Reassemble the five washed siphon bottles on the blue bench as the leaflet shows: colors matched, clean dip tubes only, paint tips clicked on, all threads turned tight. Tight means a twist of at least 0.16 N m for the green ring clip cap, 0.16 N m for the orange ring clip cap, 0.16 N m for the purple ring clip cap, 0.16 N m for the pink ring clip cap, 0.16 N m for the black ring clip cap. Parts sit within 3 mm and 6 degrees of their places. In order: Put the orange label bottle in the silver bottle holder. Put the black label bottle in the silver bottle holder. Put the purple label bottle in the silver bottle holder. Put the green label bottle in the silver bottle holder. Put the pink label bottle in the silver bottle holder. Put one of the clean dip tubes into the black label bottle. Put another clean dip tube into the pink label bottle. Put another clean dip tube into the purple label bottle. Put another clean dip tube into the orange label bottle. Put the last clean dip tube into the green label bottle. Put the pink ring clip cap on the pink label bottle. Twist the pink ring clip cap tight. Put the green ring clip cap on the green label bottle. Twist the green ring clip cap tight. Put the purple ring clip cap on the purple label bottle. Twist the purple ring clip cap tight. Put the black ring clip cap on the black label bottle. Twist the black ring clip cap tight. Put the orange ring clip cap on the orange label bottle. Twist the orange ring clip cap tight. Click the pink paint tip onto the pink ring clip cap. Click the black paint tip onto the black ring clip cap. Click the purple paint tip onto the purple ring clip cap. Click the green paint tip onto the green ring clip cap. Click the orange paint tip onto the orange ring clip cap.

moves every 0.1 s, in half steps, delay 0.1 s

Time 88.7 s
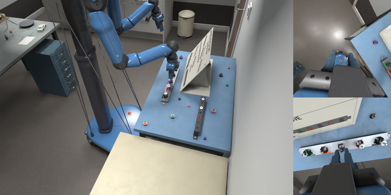C545 R533735531501600500469500405023e456684509 L521712650522597511544500410041e441686611

R506488410
R511496398
R522498397
R537498401
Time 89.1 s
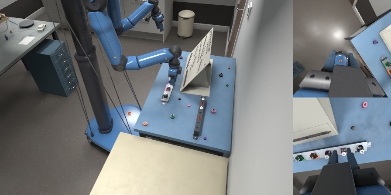C545 R535733512500600500469501405030e456684506 L521712650523597511544500410041e441686611

R550498407
R559498411
R567498418
R571496421
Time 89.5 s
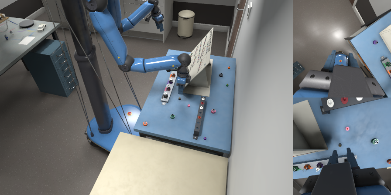C545 R547733492500600500469500405030e466682502 L521712650523597511544500410041e441686611

R576496422
R575498427
R571500434
R564502444
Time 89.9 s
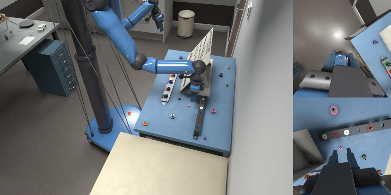C545 R565733474500600500469500405030e487671493 L521712650523597511544500410041e441686611

R546506460
R527510476
R513508490
hold
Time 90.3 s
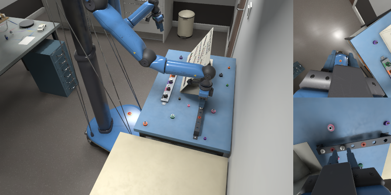C545 R572735467500600500469500405030e495665489 L521712650522597511544500410041e441686611

hold
hold
hold
R500512500
